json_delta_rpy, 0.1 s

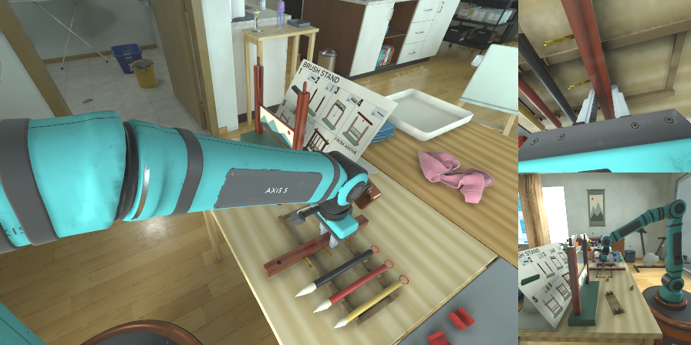R 637 -198 27, 13 -5 -99, 40 92 0, 25. Camera 250 -283 571, 58 47 -67, 62 -78 -1

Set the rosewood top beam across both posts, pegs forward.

{"arm": {"position": {"x": 0.3, "y": 0.8, "z": 12.9}, "rotation": {"roll": 0.1, "pitch": 0.1, "yaw": -0.3}, "grip": 0.00}}
